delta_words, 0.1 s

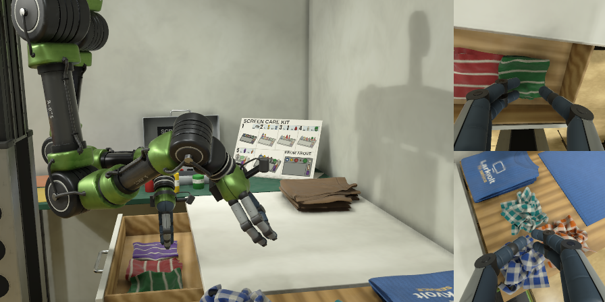R 69 317 901, 53 83 -16, -22 -5 -97, 8, tips 0 -13 146, 12 11 147, -12 12 147. L -180 483 1330, 2 99 -10, 14 -10 -98, 30, tips 0 24 145, 12 -23 146, -12 -23 146. Base. Camera 1326, 0 17 99, 100 2 0

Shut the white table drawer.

R right 2 down 1 near 1t500500500i500500500m500500500 L right 2 down 1 near 1 close 1t500500500i500500500m500500500 B489504500
